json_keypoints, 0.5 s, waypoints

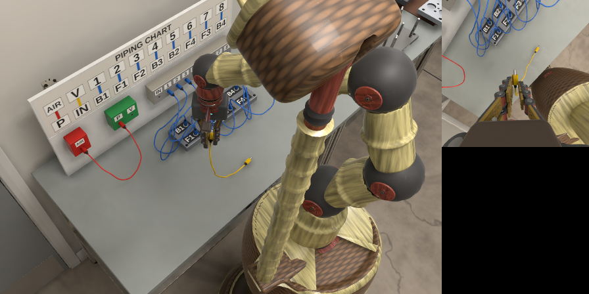R 354 138 269, 0 -2 -100, -56 -83 1, 12. Base. Camera -272 497 1287, 48 -30 -83, -50 -87 2
{"arm": {"points": [353.7, 140.5, 388.8, 363.2, 151.7, 268.6, 345.1, 124.9, 269.1]}, "base": [0.0, 0.0, 0.000]}

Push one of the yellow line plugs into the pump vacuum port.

{"arm": {"points": [426.6, 226.9, 369.4, 428.8, 236.2, 249.4, 425.1, 216.5, 249.4]}}
